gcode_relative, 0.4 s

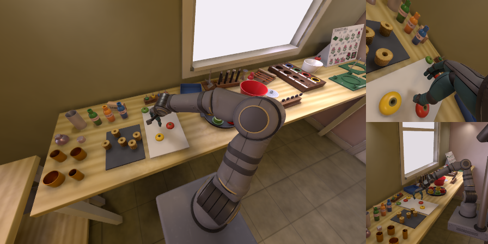R 488 89 91, 0 0 -100, 97 22 0, 50, tips 13 8 104, 20 70 105, 6 70 105. Base. Camera 12 130 614, 61 -24 -76, -36 -93 0

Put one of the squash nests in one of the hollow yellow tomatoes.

G91 G1 X-7.4 Y76.5 Z-7.4 A-0.4 B0.0 C9.1 S50.2
